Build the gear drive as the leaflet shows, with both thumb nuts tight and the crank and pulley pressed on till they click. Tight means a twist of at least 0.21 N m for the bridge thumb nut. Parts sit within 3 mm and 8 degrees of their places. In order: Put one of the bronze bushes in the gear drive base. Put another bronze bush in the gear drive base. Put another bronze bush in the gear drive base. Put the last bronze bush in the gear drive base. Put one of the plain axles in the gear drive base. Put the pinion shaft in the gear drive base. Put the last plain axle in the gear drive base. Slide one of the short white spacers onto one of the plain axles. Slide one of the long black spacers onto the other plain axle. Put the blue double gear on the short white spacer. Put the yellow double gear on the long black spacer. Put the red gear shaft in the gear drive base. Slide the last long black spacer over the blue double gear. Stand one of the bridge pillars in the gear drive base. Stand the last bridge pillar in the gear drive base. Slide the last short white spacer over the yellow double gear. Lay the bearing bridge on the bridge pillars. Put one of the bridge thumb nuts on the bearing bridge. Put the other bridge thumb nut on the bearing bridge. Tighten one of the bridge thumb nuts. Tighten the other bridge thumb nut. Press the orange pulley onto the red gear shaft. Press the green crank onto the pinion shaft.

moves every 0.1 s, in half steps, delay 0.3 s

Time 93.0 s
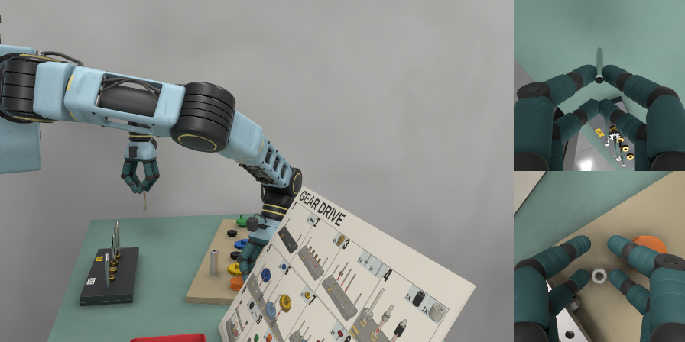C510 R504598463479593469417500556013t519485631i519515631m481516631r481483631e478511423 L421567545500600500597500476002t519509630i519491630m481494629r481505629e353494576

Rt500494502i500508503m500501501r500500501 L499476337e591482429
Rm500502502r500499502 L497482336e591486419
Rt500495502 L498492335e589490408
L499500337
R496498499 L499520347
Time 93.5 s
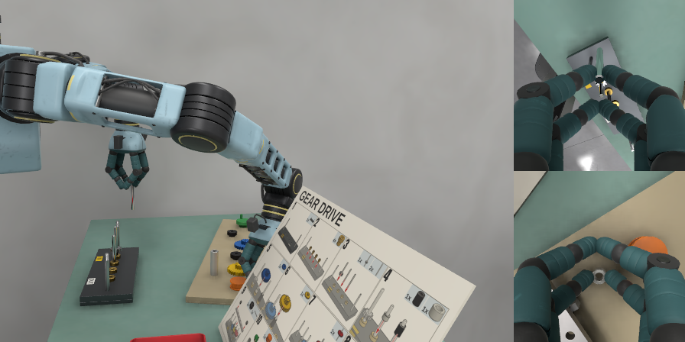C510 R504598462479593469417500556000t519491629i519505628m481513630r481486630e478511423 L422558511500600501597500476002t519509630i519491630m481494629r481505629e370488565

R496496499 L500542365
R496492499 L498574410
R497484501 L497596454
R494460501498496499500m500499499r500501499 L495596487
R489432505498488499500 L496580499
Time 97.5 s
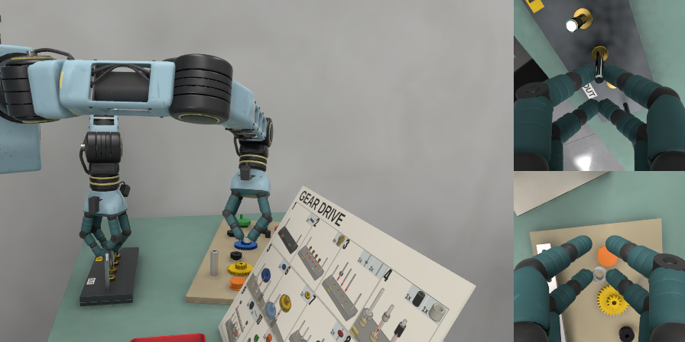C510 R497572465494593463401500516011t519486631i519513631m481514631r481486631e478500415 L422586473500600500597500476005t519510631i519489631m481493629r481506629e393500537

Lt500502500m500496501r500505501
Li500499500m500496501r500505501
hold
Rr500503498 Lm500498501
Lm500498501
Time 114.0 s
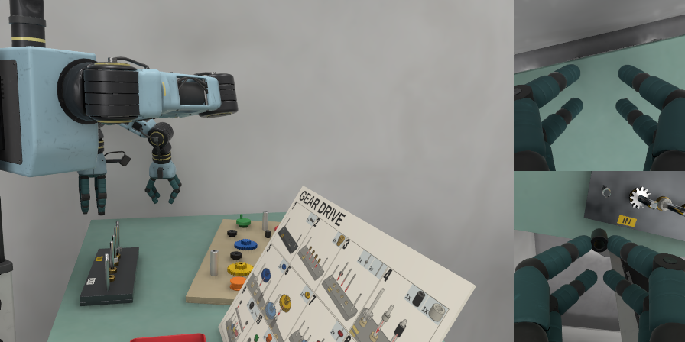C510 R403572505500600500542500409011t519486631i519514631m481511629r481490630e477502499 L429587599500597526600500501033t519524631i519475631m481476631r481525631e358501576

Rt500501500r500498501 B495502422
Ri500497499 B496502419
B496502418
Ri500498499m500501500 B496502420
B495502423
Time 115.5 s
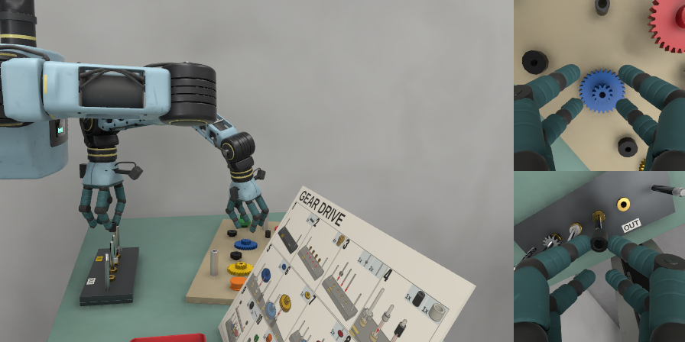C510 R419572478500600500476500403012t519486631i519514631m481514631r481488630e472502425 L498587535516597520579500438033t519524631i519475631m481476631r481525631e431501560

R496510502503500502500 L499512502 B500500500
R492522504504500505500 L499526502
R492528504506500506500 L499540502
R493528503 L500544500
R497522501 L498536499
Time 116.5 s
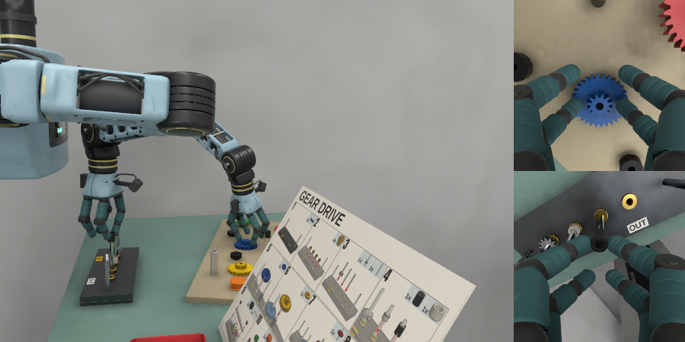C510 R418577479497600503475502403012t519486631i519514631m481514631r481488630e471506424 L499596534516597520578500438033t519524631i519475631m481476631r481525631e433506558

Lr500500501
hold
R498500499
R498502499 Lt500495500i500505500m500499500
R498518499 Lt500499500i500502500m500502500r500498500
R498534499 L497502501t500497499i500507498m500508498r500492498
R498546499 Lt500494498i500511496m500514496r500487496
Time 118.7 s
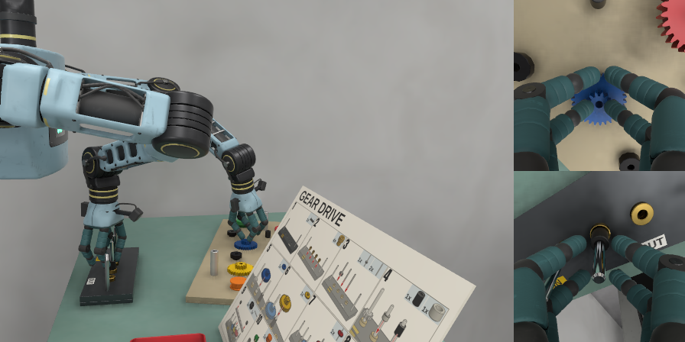C510 R418594479497600503475502403021t519481632i519519631m481517631r481483631e470514426 L499595534516597520578500438003t519512628i519493626m481487628r481513629e432505558

R503404495r500494500 L453418473500484500500t500499500i500502500
R512400489500496500500m500505500 L424408456500476500500
R547412466498484499500 L398414443502468501500
R585432442497472501500 L384426436501462503500e480444515
R616458421497462501500 L377440432501460503500t500501501i500498501m500507498r500493498
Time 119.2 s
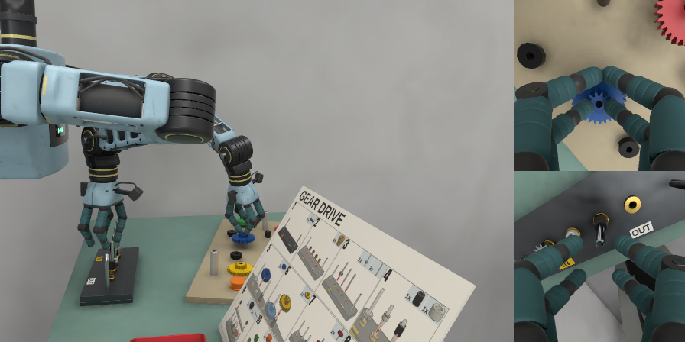C510 R419580479497600503475502403029t519477632i519522631m481522631r481478632e471507424 L496588533516597521580499440000t519509627i519495626m481487629r481513629e431500561

R630478411497458501500 L373450427501458503500t500506502i500490503m500500501r500501500
R632496408497458501500 L369458426501458503500t500504502i500493503m500502500r500498500
R627510412497458498500 L366466427499456504500t500504502i500492504m500498502r500503502
R607528427497466498500 L365472428499456504500r500503502
R580538446497474498500e476508438 L366478427499456504500e521486469
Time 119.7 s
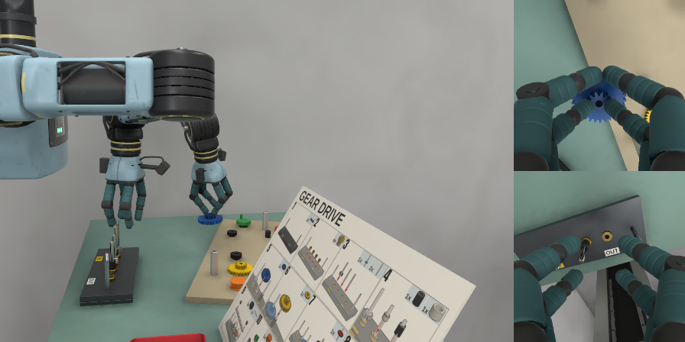C510 R433567469497600502491502400033t519476632i519524631m481524631r481475631e473499399 L475573521512597523592499461000t519510628i519495627m481487629r481513629e426489565

R546532468 L365484428501456503500e527488456
L365492428501456503500e534494446
R505504496499498497500 L365504428501456503500e540506433
L372518433501458503500
L407536452498470503500
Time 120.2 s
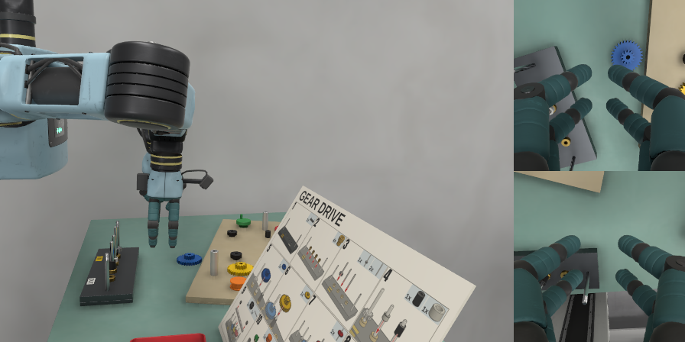C510 R457571453496600500518500402033t519476632i519524631m481524631r481475631e467500379 L444566504502597526600499495014t519515631i519485631m481485631r481515631e429485560

L447548474
L480540491
L492520497499498502500
hold
L497500501
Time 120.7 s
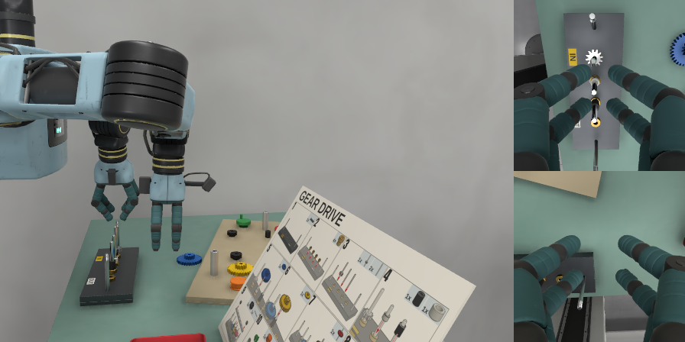C510 R458572452497600500518500402033t519476632i519524631m481524631r481475631e467500378 L421571492495597526598499520014t519515631i519485631m481485631r481515631e437489547

hold
L502498501500502500500t500502501i500497500m500498500r500502500
L522486510500508500500
R497500501 L548476522501516498500t500502500r500502500
L582472539503528499500
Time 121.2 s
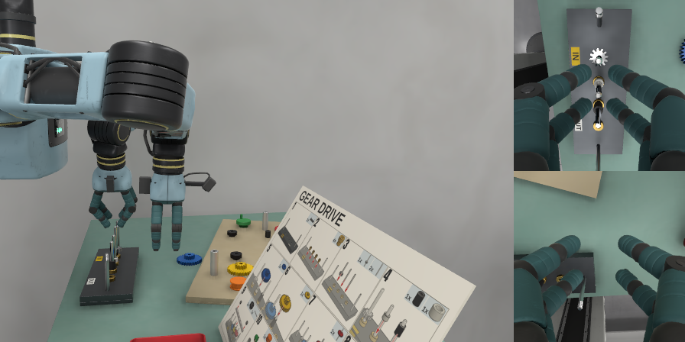C510 R458572452497600500518500402033t519476632i519524631m481524631r481475631e467500378 L420574491494597525598500521014t519515631i519485631m481485631r481515631e438490546

L611476551504538501500
L627480559504544501500
L633486561506546499500
L634488562505546496500
L633492561505546496500e486492517
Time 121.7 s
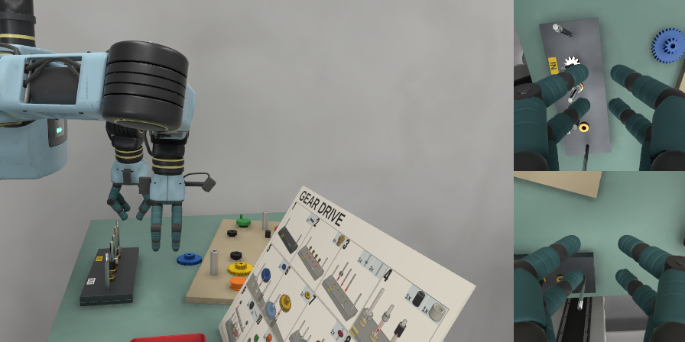C510 R458572452497600500518500402033t519476632i519524631m481524631r481475631e467500378 L433570497498596527600501507019t519518631i519482631m481483631r481517631e434487552

L633494561505546496500
R498496503 L634496562505546496500
R499486523500504500500 L634498562505546496500
R501476552500508500500 L633500563506548494500
R502480593500516500500 L633502563504548493500
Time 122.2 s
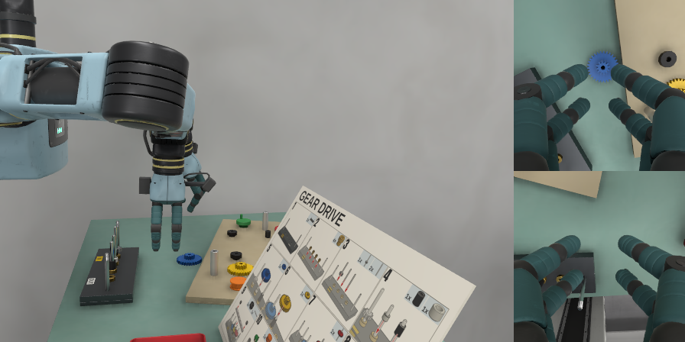C510 R458572452497600500518500402033t519476632i519524631m481524631r481475631e467500378 L459568508506596529597501476019t519518631i519482631m481483631r481517631e430486559

R504492626499522497500 L633504563504548493500
R504512645499526497500 L633506563504546493500
R503528649501528496500e515518653 L634510562504546493500
R501544645502528497500 L633512561503546492500
R501558638503526495500 L629516558503546492500
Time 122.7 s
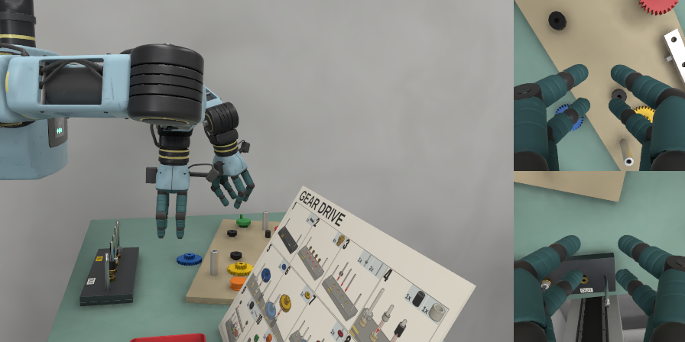C510 R459569465497600499511499401033t519476632i519524631m481524631r481475631e471499392 L492568523518595527582501442019t519518631i519482631m481483631r481517631e431489559

R502578626503524495500 L611524551503540492500
R501594609503520495500 L587530539502532494500
R501598578504514498500 L550522522502520494500
R499588545504508498500 L523512508
R500558517
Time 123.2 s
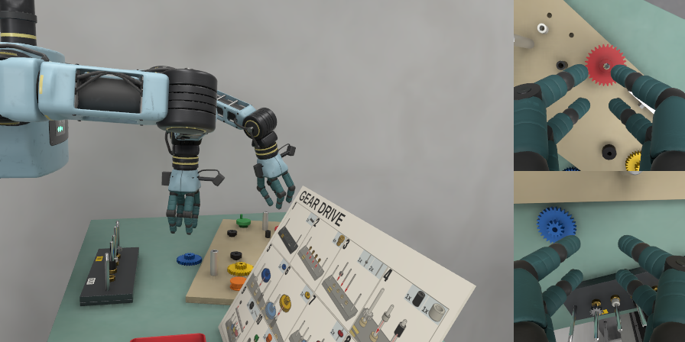C510 R460579496499600498491498400033t519476632i519525631m481524631r481475631e471506423 L520571536528594521558501419019t519518631i519482631m481483631r481517631e436498552

R499528504
hold
hold
hold
hold
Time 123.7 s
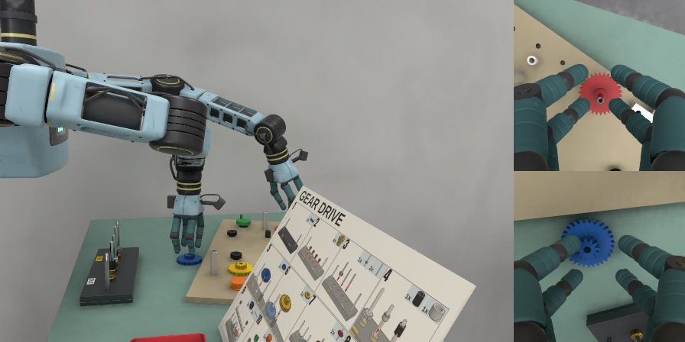C510 R461595507499600499484499401033t519476632i519525631m481524631r481475631e466515435 L527574539532593519551500414019t519518631i519482631m481483631r481517631e438502548

hold
L498496496
R498498496
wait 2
L497498498
hold
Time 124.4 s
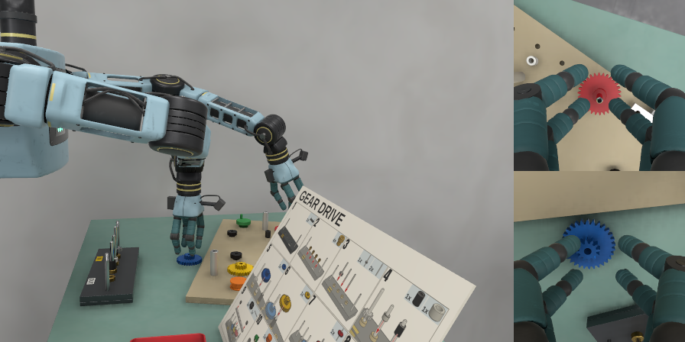C510 R461595507500600500484500401033t519476632i519525631m481524631r481475631e466515435 L527574539532593519551500414019t519518631i519482631m481483631r481517631e438502548

hold
R492494509500510500500
R483492518501520498500 L497498498
R476496525501528498500
R476504525501528498500
R482514517500520500500
R490520508
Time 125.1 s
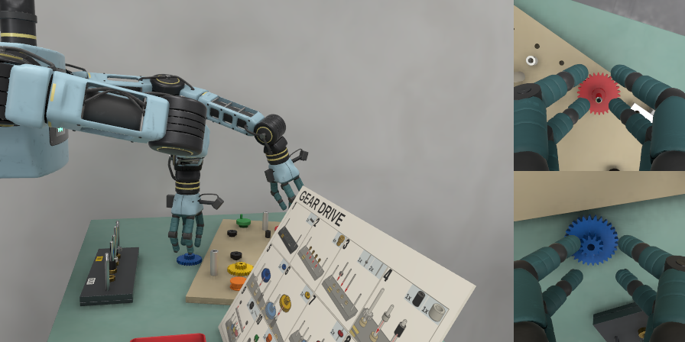C510 R460595508500600500479500402033t519476632i519525631m481524631r481475631e466515436 L527574538532593519551500414019t519518631i519482631m481483631r481517631e438502548

R494524501
R498526499
R499522497
R499516497
R499510497
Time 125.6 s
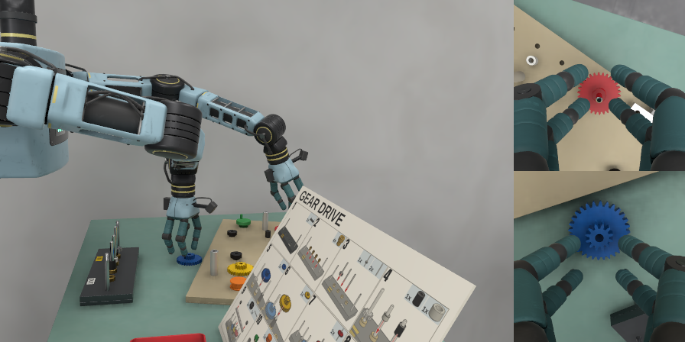C510 R456598512500600500467500406033t519476632i519525631m481524631r481475631e463518440 L527574539532593519551500414019t519518631i519482631m481483631r481517631e438502548

R498508499
hold
hold
Rt500499500
hold
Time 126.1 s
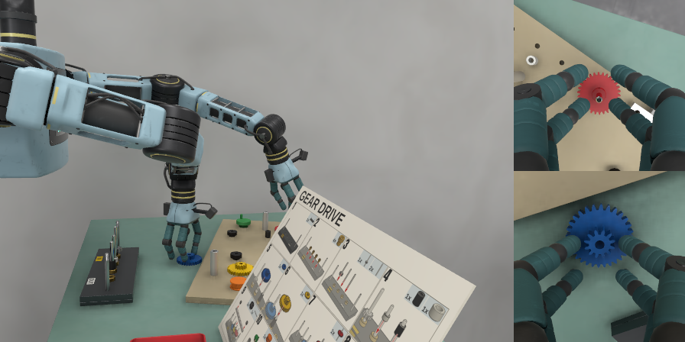C510 R457601512500600500467500406033t519476631i519525631m481524631r481475631e462519440 L527574538532593519551500414019t519518631i519482631m481483631r481517631e438502548

hold
Rt499500500m500495500r500505500 L497512498
L497526498
Rm500495500r500505500 L497542498
R497500498m500495500r500505500 L498548499t500495500i500506500m500506500r500494500
Rm500495500r500505500 L497540498
Rt500504499i500494498m500496498r500505498 L497524501t500495500i500506500m500506500r500494500
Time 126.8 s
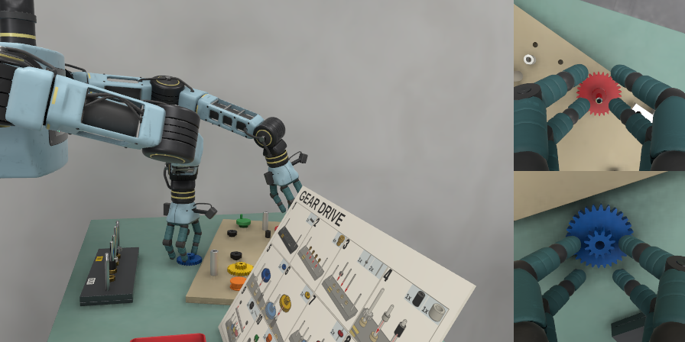C510 R457601512501600500467500406033t518476631i519525631m481520631r481479631e462520441 L527577538532593519551500414019t519518631i519482631m481483631r481517631e438503548

Rt500508498i500488497m500491496r500510496 Lt500499500i500502499m500502499r500498499
Rt500511497i500482495m500487495r500514494 Lt500496498i500507497m500507497r500493497
Rr500511496 Lt500493497i500512495m500512495r500488495
R499496497m500494498 L497498498t500490496i500515493m500516493r500484493
R499492497r500503499 Li500511495m500516493
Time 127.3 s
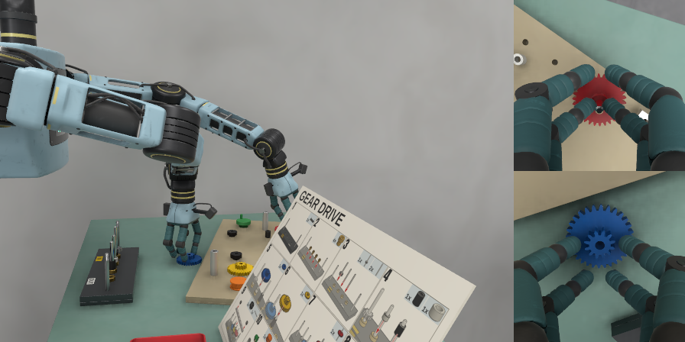C510 R457601512500600500467500406033t518476631i519525631m481514629r481486630e462519440 L527583539532593519551500414008t519512631i519488631m481489631r481512631e438508546

R499482497 Lt500497499i500505498m500511495r500489495
R493462496500498500500 Lt500502501i500498501m500504499r500497499
R487438491500492500500 Lt500503501i500497501
R470410477500478500500 L497494498
R450394464500462500500 L497488498t500499499i500501499m500507497r500493497
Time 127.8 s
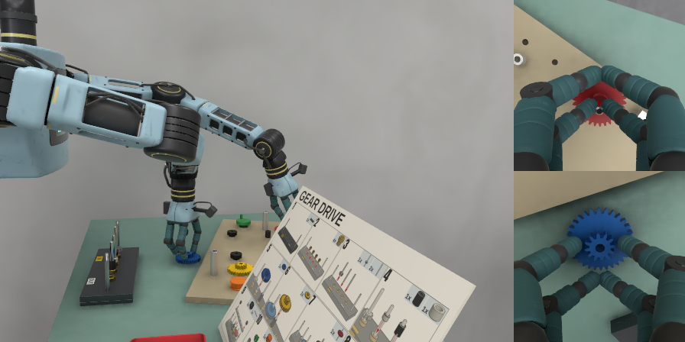C510 R457600512500600500467500406031t518477631i519524631m481507627r481494627e463519440 L527583539532593519551500414000t519508629i519495628m481491631r481510630e438508546

R425396447500446500500 L497470498t500494497i500508496m500513494r500487494
R407408435499432502500 L493450496t500492497i500511495m500516492r500484493
R393426426497422501500 L484420492
R388444419497416501500 L471396485t500500501i500500501m500506498r500494498
R382464418497412501500 L452388475t500503501i500497501m500504499r500497499
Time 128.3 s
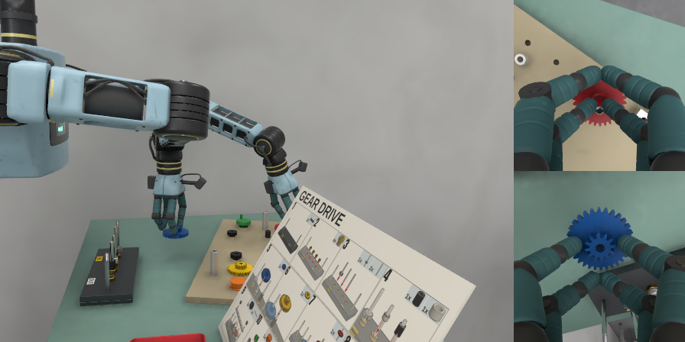C510 R447581506501600501490501401031t518477631i519524631m481507627r481494627e467509435 L527581539532593519551500414000t519508629i519495628m481491631r481510630e438507546

R383482419497414501500 L435392464e470422540
R405510433497430501500e499498509 L416412453t500500499i500501499m500507497r500494497
R435528454497452501500e496504509 L405432448t500494498i500508497m500513494r500487495
R465528474498474503500 L412466452t500492497i500511495m500516492r500484493
R483516489 L429496462
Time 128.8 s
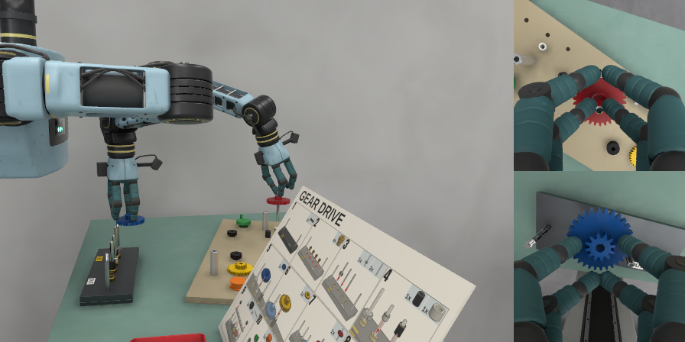C510 R423571489501600501550500413031t518477631i519524631m481507627r481494627e470502430 L519560534533592519551500414000t519510630i519493629m481490631r481511631e434493555

L458508476t500501500i500500499m500507497r500494497
L480508487t500503501i500497501m500504498r500497498
hold
L495500497t500499500i500501500m500507497r500493497
Lt500495498i500508497m500513495r500487495
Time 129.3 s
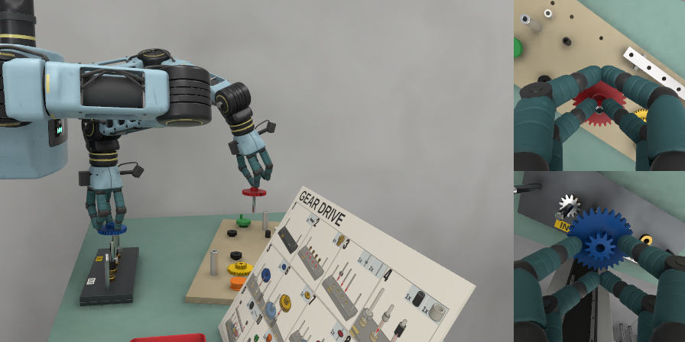C510 R417575485500600500563500422031t518477631i519524631m481507627r481494627e469503432 L504555526533592519551500414000t519508629i519495628m481491631r481510631e428485561

R498500499 Lt500492497i500511495m500516493r500484493
R500508500499492497500 Lm500515493
R503514499501486496500 Lt500501500i500499500m500506497r500494498
R503516499501486496500 Lt500503501i500497501m500503499r500496499
R500514500
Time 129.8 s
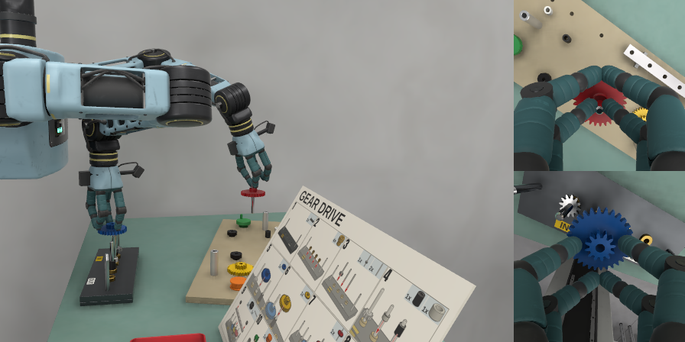C510 R417575485500600500563500422031t518477631i519524631m481507627r481494627e469503432 L503555526532593519551500414000t519508629i519496628m481491631r481510630e428485561

R498512499 Lt500499499i500501499m500507497r500493497
R498512499 Lt500495498i500507497m500513494r500487494
Lt500493497i500510495m500516492r500484492
Li500510496r500485493
Lt500501500i500500501m500506497r500494497
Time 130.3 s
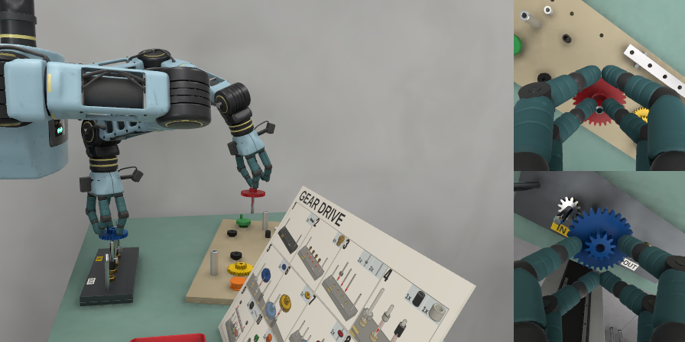C510 R418579485502600500568499427031t518477631i519524631m481507627r481494627e468504433 L503555526532593519551500414000t519509629i519494629m481490631r481510631e428485561

Lt500503501i500497501m500504499r500497499
hold
R499502497 Lt500499500i500501499m500507497r500493497
R499518497 Lt500494498i500508496m500513494r500487494
R499536497 Lt500492497i500511495m500516492r500484493
R497548498
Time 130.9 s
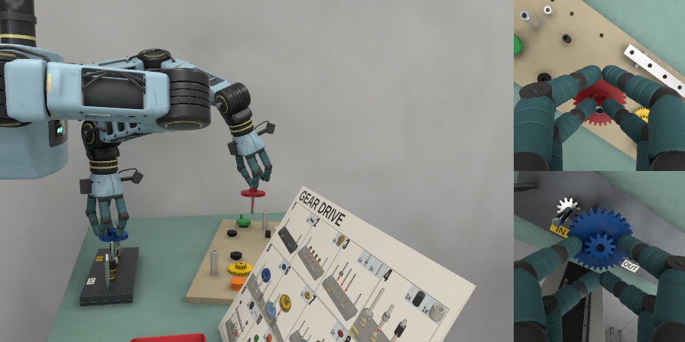C510 R418579485502600500568499427031t518477631i519524631m481507627r481494627e468504433 L503555526532593519551500414000t519510630i519494629m481490631r481511631e428485561

R498550499 Lt500501500i500499500m500506497r500494497
R497538498 Lt500503501i500496502m500504499r500497499
R498522499 Li500497501
R499512497 Lt500499500i500501500m500507498r500493498
R499508497 Lt500494498i500508497m500513494r500487495
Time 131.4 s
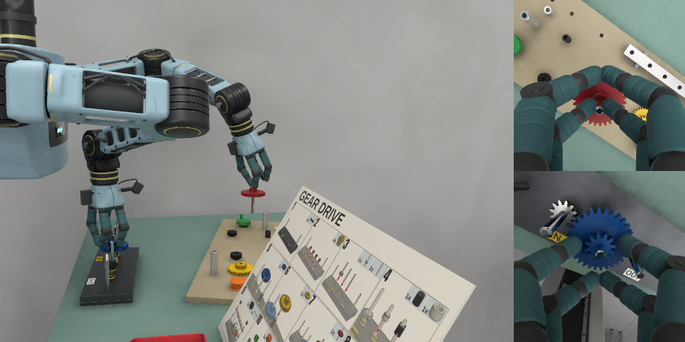C510 R418587485502600500568499427031t518477631i519524631m481507627r481494627e468508434 L503555526532593519551500414000t519508629i519495628m481491631r481510630e428485561

R499506497 Lt500492497i500511495m500516492r500484493
hold
R498500499 Lt500501500i500500499m500506497r500494497
Lt500503501i500497501m500503499r500496499
hold
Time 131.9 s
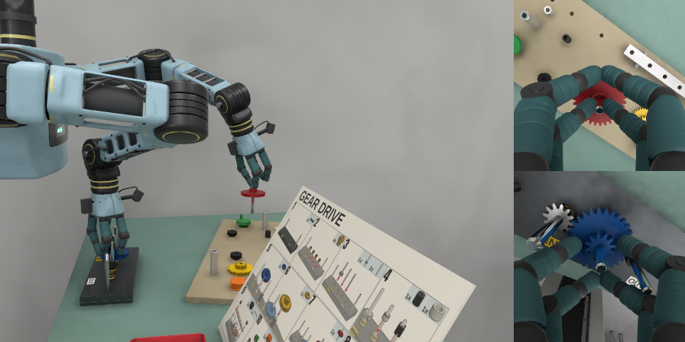C510 R418590485502600500568499427031t518477631i519524631m481507627r481494627e467509434 L503555526532593519551500414000t519508629i519495629m481491631r481510631e428485561

L494496501t500499500i500501500m500507497r500493497
R498502499 L468486515t500494497i500508496m500514493r500487493
R498506499 L440476532t500493496i500511494m500516492r500484492
Rt501508498i500487496m500502500r500498500 L418488546t500494497i500510495r500485493
Rt501503500i500494499m500511503r500489503 L414508548t500501500i500499500m500507497r500494497
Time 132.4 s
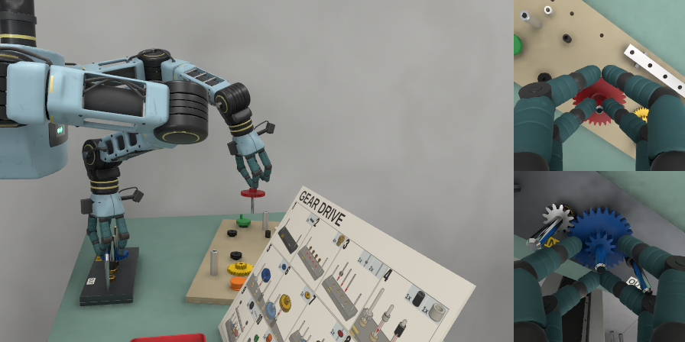C510 R418591485502600500568499427031t518477631i519524631m481507627r481494627e467510434 L503555526532593519551500414000t519509630i519494629m481490631r481510631e428485562

Rt500499501i500499500m500516504r500483504 L439516533t500503502i500496502m500504499r500497499
Rt500499500m500514503 L468512515t500502501i500497501
Lt500499500i500501500m500507497r500493498
R501496496t500499500 Lt500495498i500508497m500513494r500487495
R498480496i500500499 Lt500493497i500511495m500516492r500484493
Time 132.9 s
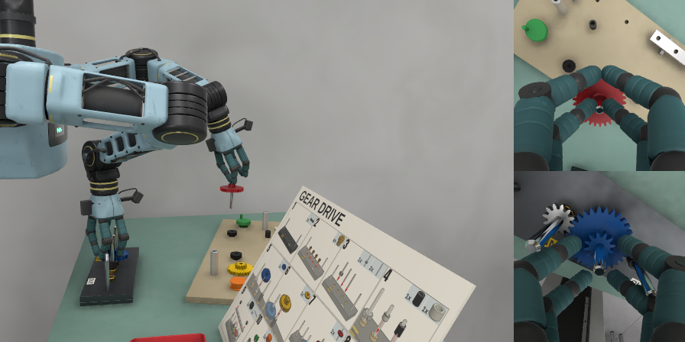C510 R418591485502600500568499427031t519477631i519524631m481518630r481482630e467510435 L488555535533592519551499414000t519510630i519494629m481490631r481511631e416483573

R497460498 Lt500493497
R497436498i500501500 Lt500501500i500499500m500506497r500494497
R501418498m500501500r500499500 L497498498t500503501i500497501m500504498r500497498
R513406499 Li500497501
R532406500 Lt500499500i500501500m500507498r500493498
